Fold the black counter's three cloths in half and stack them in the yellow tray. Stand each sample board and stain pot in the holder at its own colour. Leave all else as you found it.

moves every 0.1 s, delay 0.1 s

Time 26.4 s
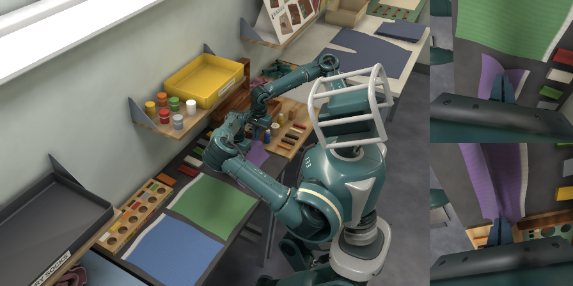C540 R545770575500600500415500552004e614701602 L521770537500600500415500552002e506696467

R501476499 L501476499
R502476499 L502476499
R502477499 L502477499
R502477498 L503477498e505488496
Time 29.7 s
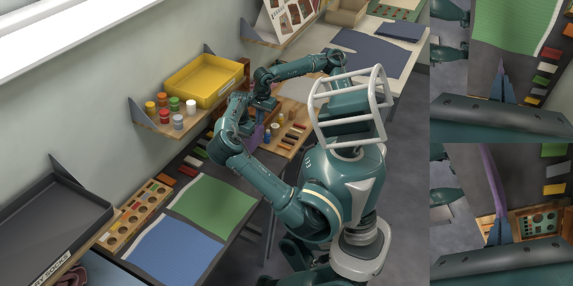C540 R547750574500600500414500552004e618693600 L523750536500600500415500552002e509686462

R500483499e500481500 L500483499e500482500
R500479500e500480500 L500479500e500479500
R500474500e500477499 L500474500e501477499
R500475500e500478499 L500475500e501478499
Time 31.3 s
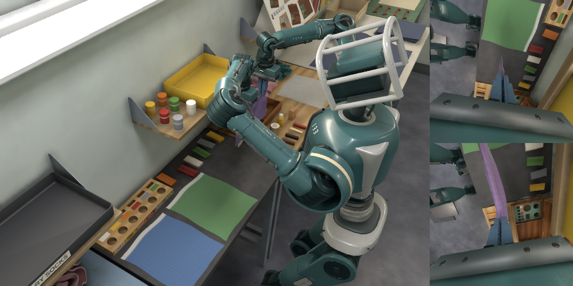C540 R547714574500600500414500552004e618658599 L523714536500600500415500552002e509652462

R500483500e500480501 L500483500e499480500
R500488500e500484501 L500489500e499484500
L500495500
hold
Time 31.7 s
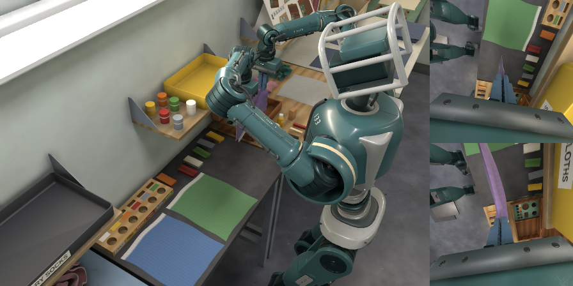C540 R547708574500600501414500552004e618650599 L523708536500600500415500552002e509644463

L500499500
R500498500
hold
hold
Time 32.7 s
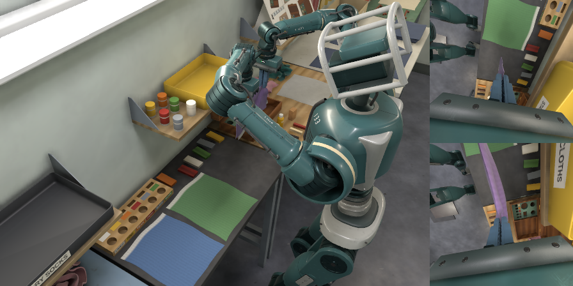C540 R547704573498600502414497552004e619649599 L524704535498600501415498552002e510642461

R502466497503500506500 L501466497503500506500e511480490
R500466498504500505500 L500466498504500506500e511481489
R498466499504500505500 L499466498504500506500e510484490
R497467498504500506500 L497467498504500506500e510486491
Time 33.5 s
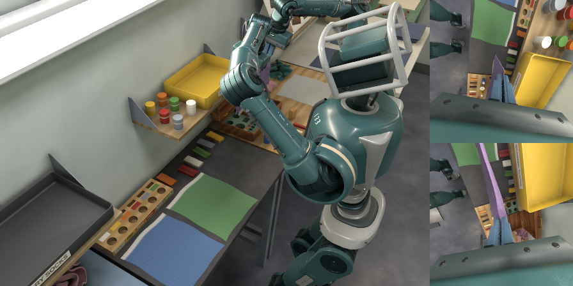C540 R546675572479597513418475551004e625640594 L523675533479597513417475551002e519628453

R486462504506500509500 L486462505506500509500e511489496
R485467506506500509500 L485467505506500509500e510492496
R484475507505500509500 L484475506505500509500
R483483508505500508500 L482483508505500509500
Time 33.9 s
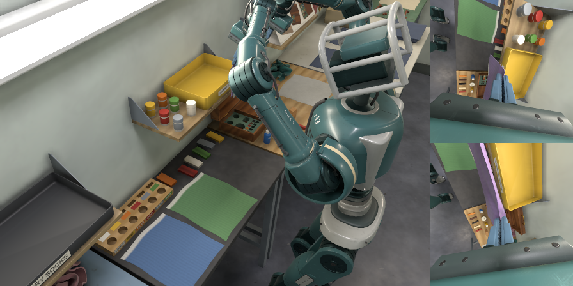C540 R541659573466592521422460548004e624634590 L517659535467592521422461548002e523623451

R479490510504500507500 L478490510504500507500
R475494513504500505500e489496496 L474494512503500505500
R470496516503500504500e485496495 L470497515503499504500
R467497518503500504500 L467497518503500505500
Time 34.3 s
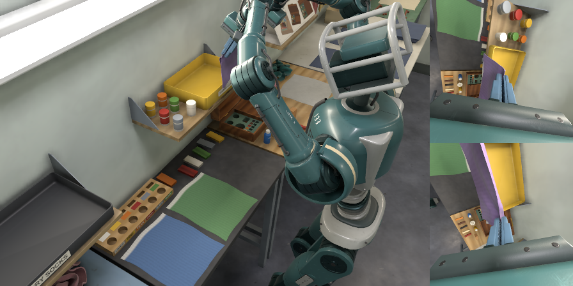C540 R532653577457586526426450545004e621633588 L508653539457587526426450545002e524623452

R466498520503500505500 L466497519503500505500
R466498520503500505500 L466499519503500505500e498508515
R468500519503500504500 L467500519503500504500e499508516
R471502518502500503500 L470501518502500503500e499510517
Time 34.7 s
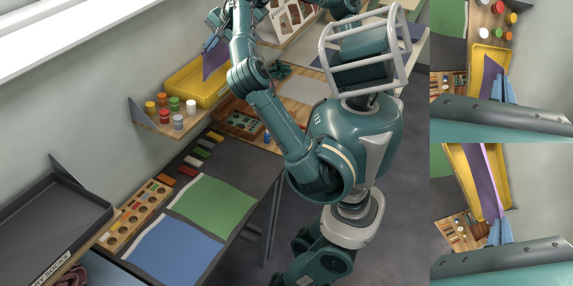C540 R517652585452583529430444543004e612633587 L493652547452583529429444543002e522627458

R472506518502500503500 L472507517501500502500e497512518
R473512518 L473512518501500502500e496514518
R474516518 L473515517501500502500e496516517
R475518517501500502500 L474517516501500502500e496517517
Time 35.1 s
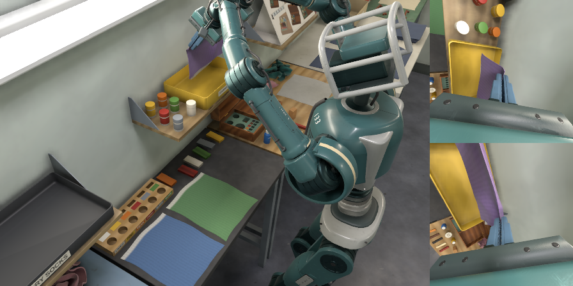C540 R504655593449580531432440542004e603635586 L481655555449580531431441542002e521632466

R476519515 L476520514e496517515
R480520513 L479521513501500501500e496516514
R485518510 L485518509
R491513506 L490514506
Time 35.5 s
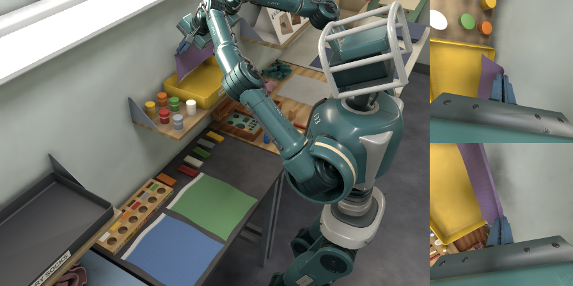C540 R494663599448579532432439541004e595640585 L470663561448579532432439541002e519640474

R496506503
R499502501 L499502500
hold
hold
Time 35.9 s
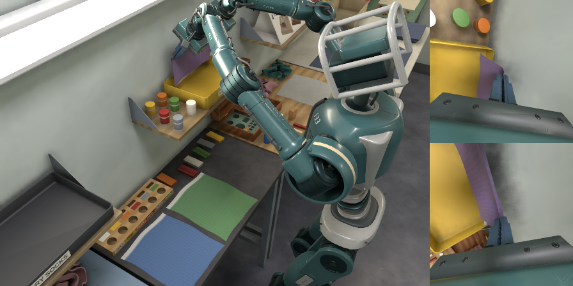C540 R491667601448579532433439541004e593642586 L468667563448579532433439541002e518642475

hold
hold
hold
hold
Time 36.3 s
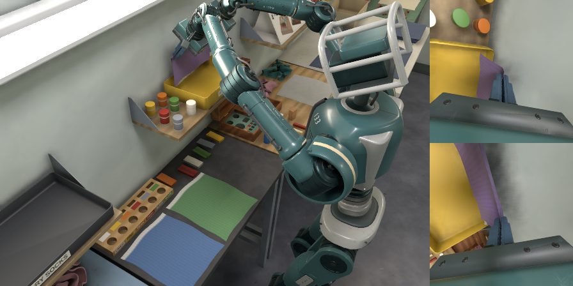C540 R491667601448579532433439541004e593642586 L468667562448579532433439541002e518642475

hold
hold
hold
hold
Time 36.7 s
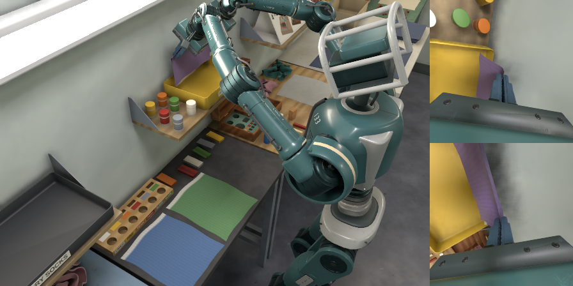C540 R491667601448579532433439541004e593642586 L468667562448579532433439541002e518642475

hold
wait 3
R498503503 L498503502
R497506505 L496506504
R496510506500500499500 L495510506499499500500
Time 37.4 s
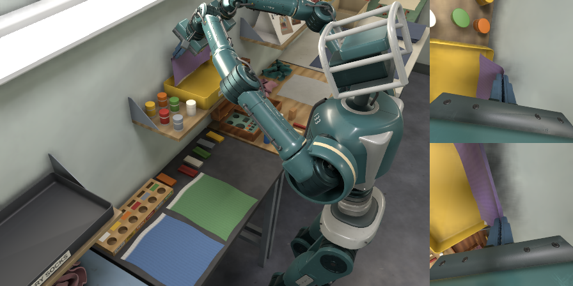C540 R491667601447579532433439541004e593642586 L467667563448579532433439541002e518643476

R497513505 L496512505499499499500
R499514502500500499500 L500513502499500499500
R502513499499501499500 L503513499499500499500
R506513496499501498500 L505513496499500498500
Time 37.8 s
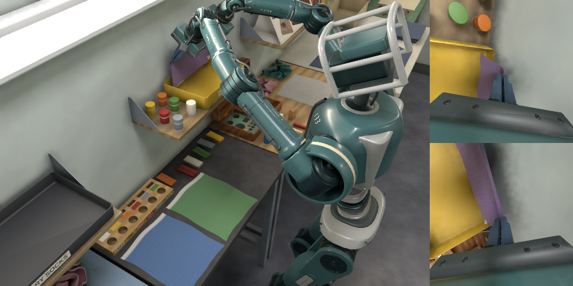C540 R490672603448580532432440541004e592644587 L466672565449580531432440541002e518646478

R509512495498500497500 L508512495498500497500
R510511494498500496500 L510510494498500497500
R511510493497500496500 L511509493498500496500
R511509493497500496500 L512509492497500495500
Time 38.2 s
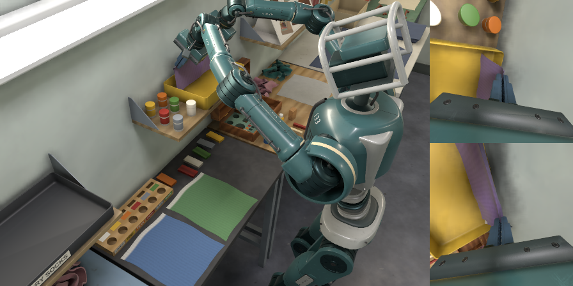C540 R493678601452582530430443543004e594645588 L469678563452582529429443543002e516646475

R511509493497500495500 L512510492496500495500e499497496
R511510493497500495500 L511511493497500495500e499498497
R511511493497500495500 L510511493497500495500e498500497
R510511494497500495500 L510511493497500495500
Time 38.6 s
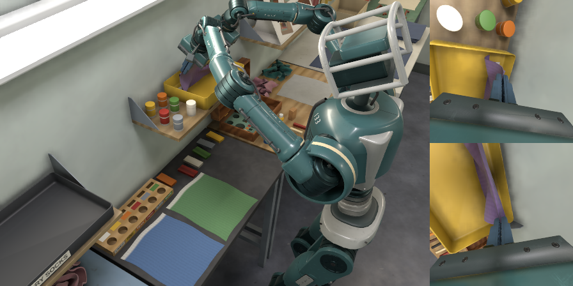C540 R498682598458587526426450545004e595646590 L474682560458587526426451545002e515645473

R510511494497500494500 L510511494496500495500
R511512494496500494500 L510512494496500495500
R510512494496500494500 L510512494496500494500
R510512494496500494500 L510511494497500494500
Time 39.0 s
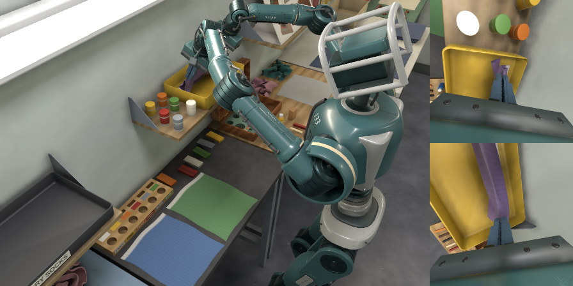C540 R502687595465591522422459547004e596647591 L479687557464591521422459547002e513646472

R510512493497500494500 L510511493496500494500
R510512494497500494500 L510512493496500494500
R510512494496500495500e501500501 L510512494496500494500
R510512494496500494500 L510512494496500494500
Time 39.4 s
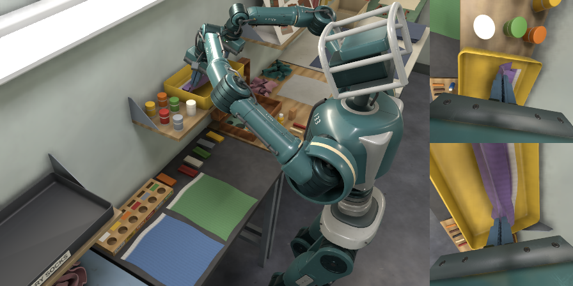C540 R507692593473595517419468549004e596648591 L483692554473595516419468549002e512648472

R510511494496500494500 L510512494496500494500
R509512494496500494500 L510512493497500494500
R509512494497500494500 L509512494497500494500
R510512494497500494500 L509512494496500494500
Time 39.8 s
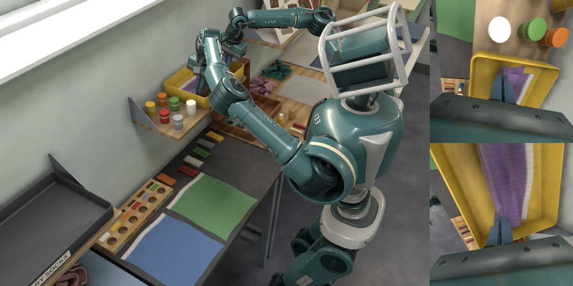C540 R511697590482598511417478551004e596649592 L488697552482598511417478551002e510650471

R509511494496500494500 L509511494496500494500
R508509496497500495500 L508509495497500496500
R505506497498500497500 L505506496498500497500e500500501
L503503498
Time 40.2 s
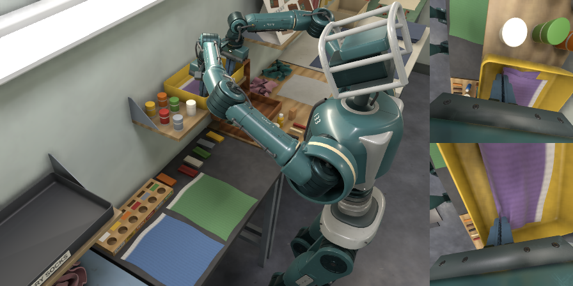C540 R515702588490599507415488551004e595650592 L491702549489599507415487552002e509652471

R501501500
hold
hold
R500500500500500500515 L500500500500500500516
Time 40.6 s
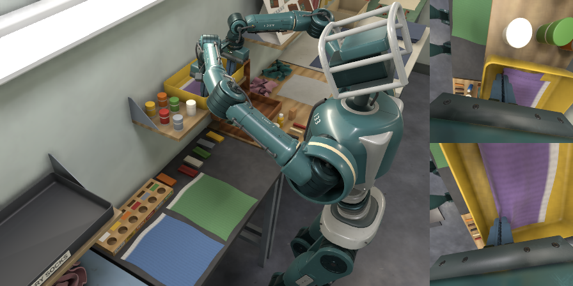C540 R515703587491599506415489552004e595651593 L492703549491599506415489552002e509652471

hold
hold
hold
hold
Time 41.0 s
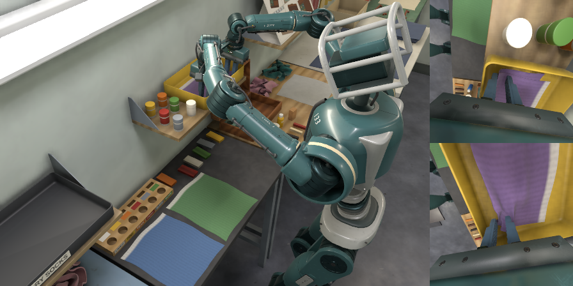C540 R516703587491599506415489552019e596651593 L492703549491599506415489552018e509652471

hold
R500495499 L500495500
R501489499 L501489500
R501483498 L502483499499500499500
R502479498 L502480499
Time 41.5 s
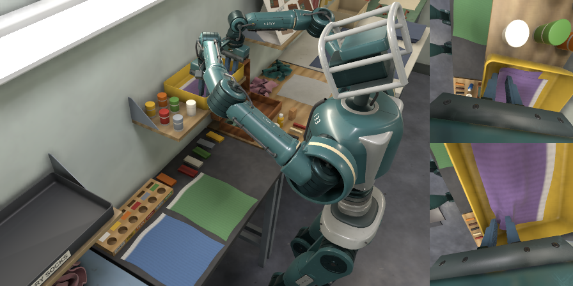C540 R516700587491599506415489552019e596650592 L493699549491599506415489552018e510651471

R502478499 L501478499
R502478499 L501478499
R502478498 L502478499
R502478498 L502479499
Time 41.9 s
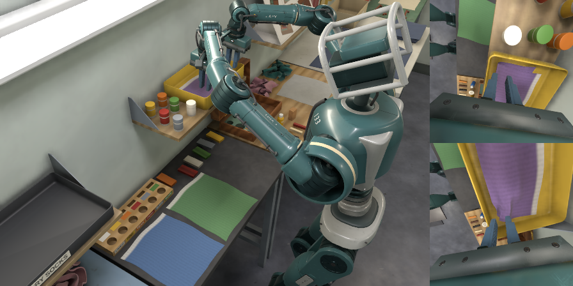C540 R517690586491599506415489552019e596647591 L493690548492600505415490552018e512648473

R501483499 L501483499e508491502
R501489500 L501489499
R500494500 L501494500
R500498500
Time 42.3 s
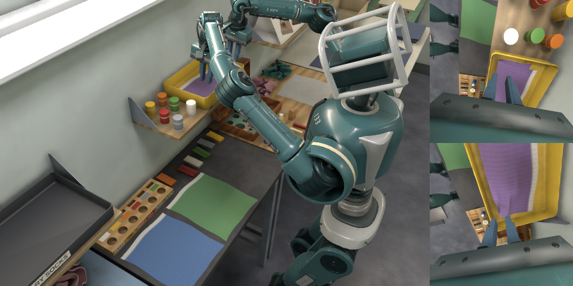C540 R517683586491599506415489552019e596644589 L494683548492600505415490552018e515645473

hold
hold
R508498491499500499503e506494500 L508498490500500500503
R517496480499500499506 L516495480500500499506
R524494469499501499500 L523493469499500499500
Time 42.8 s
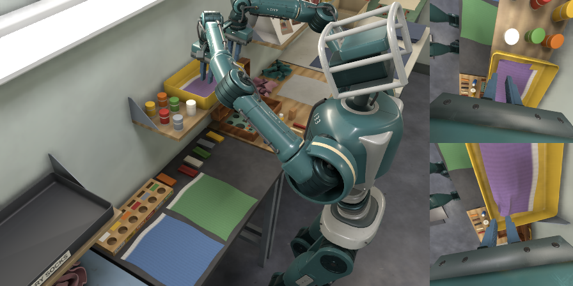C540 R518683585492600505415490552022e597643589 L495683547492600505415490552019e514644471

R526495463499501498504 L527494463499499499504
R523497463499500497500 L524496462499500498500e491488461
R519499464498500497504 L519499463499500497504e493491465
R511501467498500498500 L511502466
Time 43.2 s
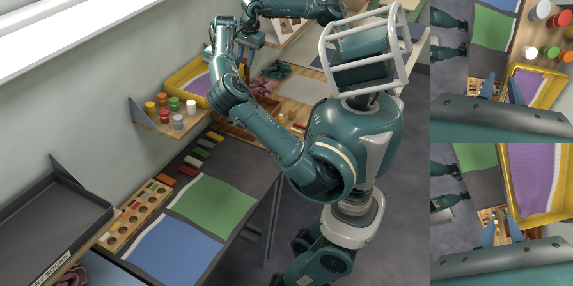C540 R529681570494600504415493552029e603640590 L506681532493600504415492552028e510638455

R504504469498500499505 L505505468498500498505
R499512468499500498500e489495491 L499512468498500498500
R496521466499500498504e485497490 L496520466499500498504
R493528464e481501491 L494528465499500498500
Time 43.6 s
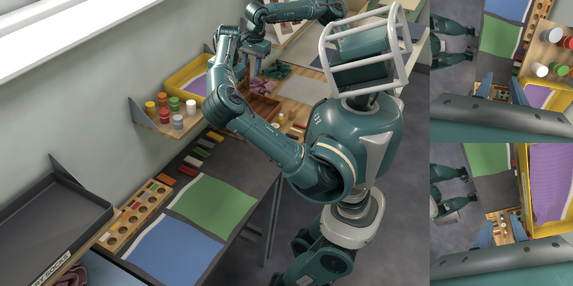C540 R532683556497600502415496553038e602638587 L509683518496600502414495552037e506638442

R491534465499500499504e478504491 L493534465499500498504
R490538468 L491538467
R490540470499499499505 L490539470499500499505e492518471
R490539473498499499500 L490539473498500499500e493517476
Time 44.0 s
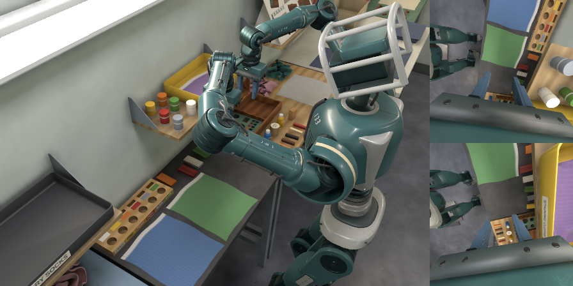C540 R529698541499600502415498553046e592639582 L506698502498600502414497552045e501645426

R490539477499500499500 L491539477e494518480
R490538482 L490538482499500499500e494519483
R489537485 L489537485e495518486
R488538487499500500500 L488538487e495518488
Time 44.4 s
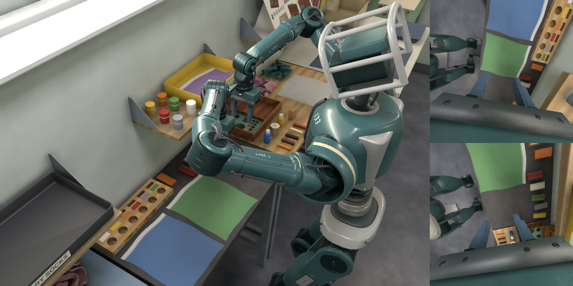C540 R525715530500600500415500552051e581644578 L502715492499600500414500552050e499653417

R487540487 L487540488500500500500e495519490
R487541489 L486541489e495520492
R487542490 L486541490e496518495
R488542492 L487542493e496517498
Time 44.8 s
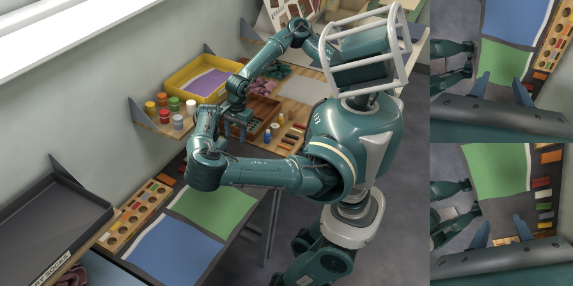C540 R519732525501600500415501552051e571652573 L496732487500600500414500552050e497662413

R489543494 L488543495e495518501
R490543496 L490543496e495518503
R492543498 L491543497e495518506
R494543499 L493542500e495518508
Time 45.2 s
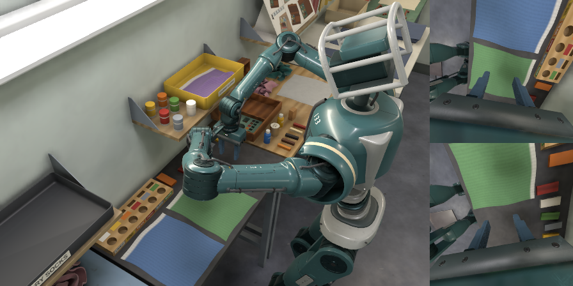C540 R514751522501600500415501552051e564663569 L491751484500600500414500551050e494670414

R495542501 L494542501e495518510
R495543502 L495543502e495520514
R496541502 L496541502
R497533501 L497533502e498521506
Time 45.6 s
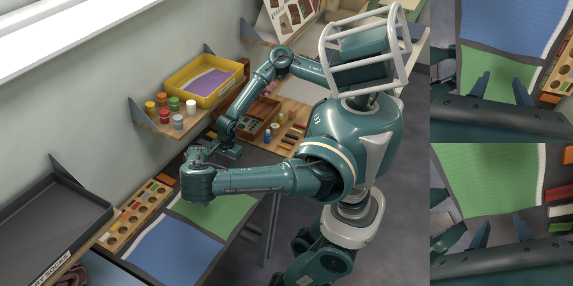C540 R512770522501600499415501553051e559675565 L488770484500600500414500552050e492678419

R498523501e500512498 L498523501e500521501
R499511501e498506497 L498510500e500513499
Re499503499 L499502500
hold
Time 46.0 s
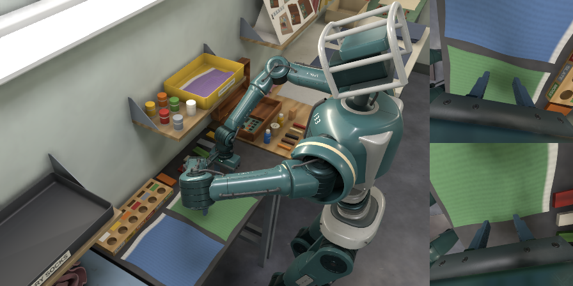C540 R511781522500600499415501553051e558682563 L487781485500600500414500552050e492686421

hold
R500505500 L500506500500501500500
R501510499501501500500 L499511500
R501515498 L499516500500502499500
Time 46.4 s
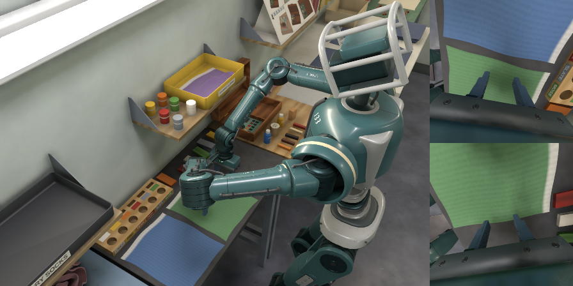C540 R511781522500600499415501553051e558683563 L487781485500600500415500552050e492686421

R501518498500502501500e500515499 L499518500500503499500
R501516499500502501500e502516502 L499516500
R502511500e501513501 L499510501500502500500
Re501506501 L499505501
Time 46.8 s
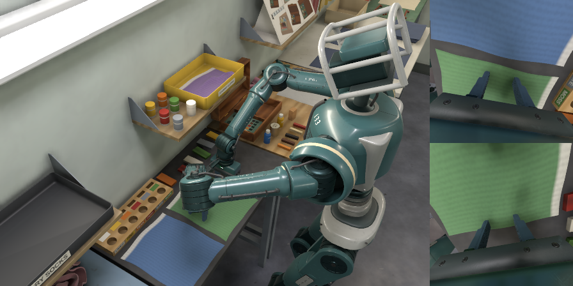C540 R512788521500600500416500555051e557689562 L486789485501600500416501555050e492691423

R500502500
hold
hold
hold
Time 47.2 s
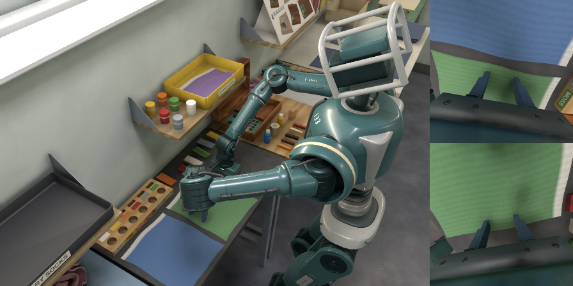C540 R512790522500600500416500555051e558691563 L486790485500600500417501556050e492691424

R500501500 L500501500
R500502500 L500502500
R500503500 L500503500
R500503500 L500503500
R500503500 L500503500
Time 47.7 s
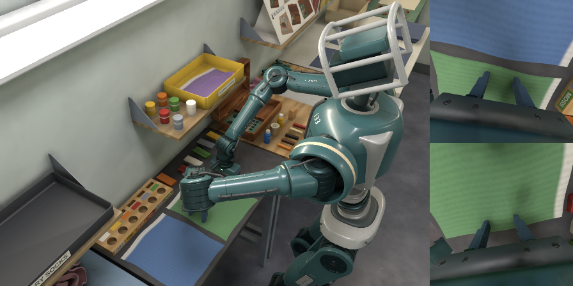C540 R512791522500600500416500555051e558692562 L486791485500600500417501556050e492692424

R500503500 L500503500
R500503500 L500504500
R500504500500501500490 L500504500500500500490
hold
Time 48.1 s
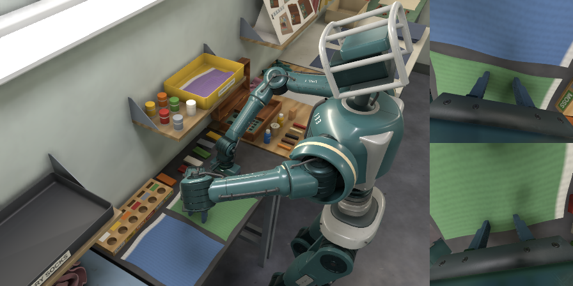C540 R512791521500600500416500555050e558692562 L486791485500600500417500556050e492692424

L500503500
R498503501
R498502501501500501490 L501503499500500499490
L501504499
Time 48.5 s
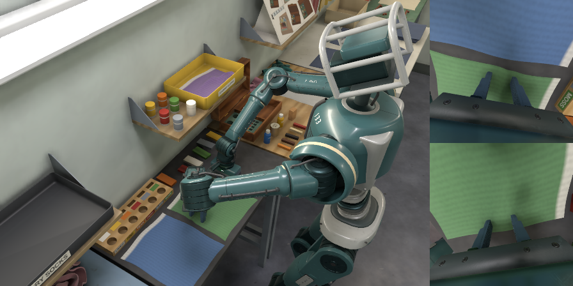C540 R512791521500600500417500556037e558693562 L486791485500600500417500556037e492692424

R499503502
R499503502500500500500 L501503499
R499503502500500500490 L501503499500500500490
hold
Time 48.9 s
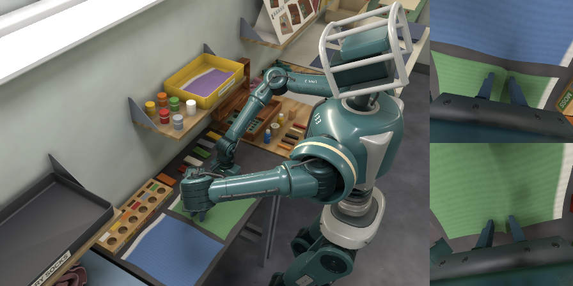C540 R512791521500600500417500555029e557693562 L486791485500600500417500556028e492692424

L500504499
hold
R499502501500500500490 L500503499500500499490
R500503501
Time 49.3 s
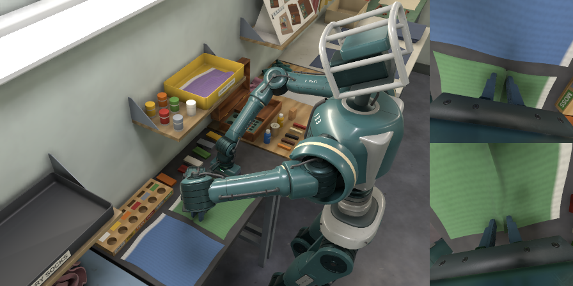C540 R512791521500600500417500555019e557693562 L486791485500600500417500556019e492692424

R500503501
hold
R500503501500500500493 L500504499500500500494
hold
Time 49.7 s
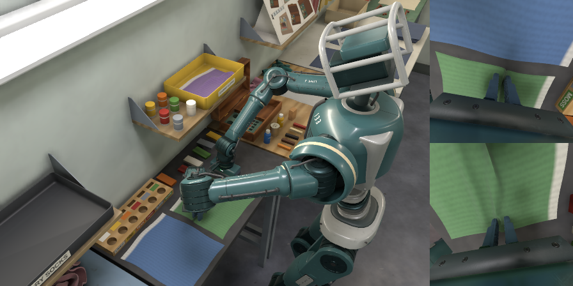C540 R512791521500600500417500555010e558693562 L486791485500600501417500556010e492692424

hold
R501503500501500500503 L501503498
R501503500500500500495
R501503500500500499500 L501504498
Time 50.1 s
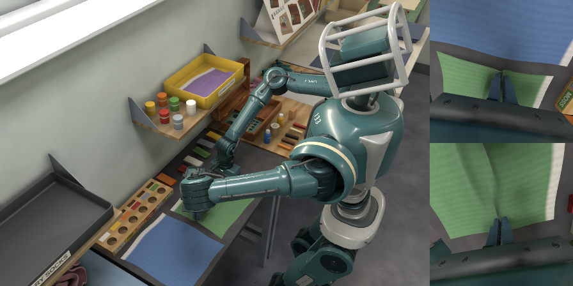C540 R511791521499600501417499555005e557692562 L486791485500600501417499556007e492692424

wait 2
R502504500
hold
R502503500
hold
L501503498
hold
L501504498
hold
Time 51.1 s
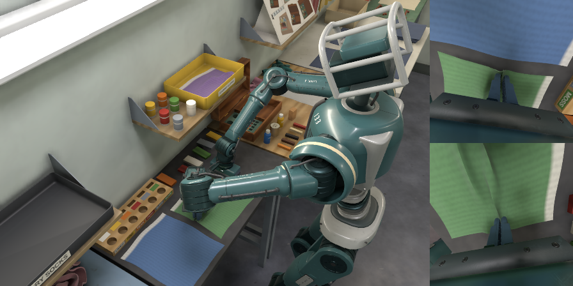C540 R511791521499600500417499555003e557692562 L486791485500600501417499556007e492692424

hold
R502504500
hold
hold
R502503500
L501503498
hold
L501504498
hold
hold
R501504500
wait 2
R502503500
hold
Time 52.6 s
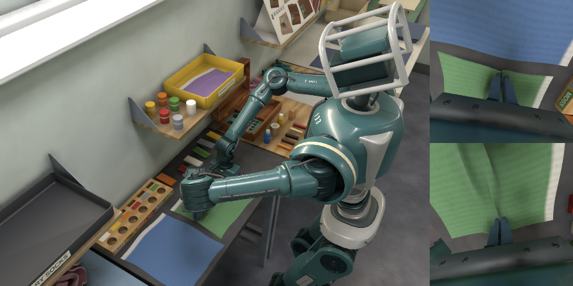C540 R511791521500600500417499555003e557693562 L486791485500600501417499556007e492692424

hold
L501503498
hold
L501504498
hold
R501504500
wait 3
R502503500
hold
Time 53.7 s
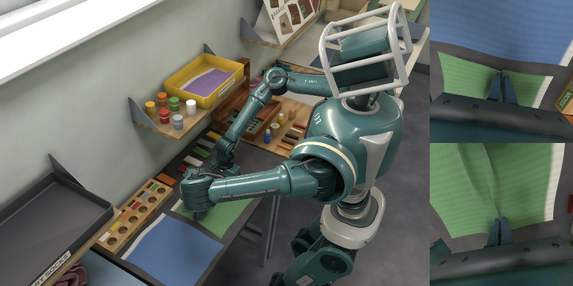C540 R511791521500600500417499555003e557693562 L486791485500600501417499556007e492692424

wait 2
L501503498
hold
R501504500 L501504498
hold
R502503500
hold
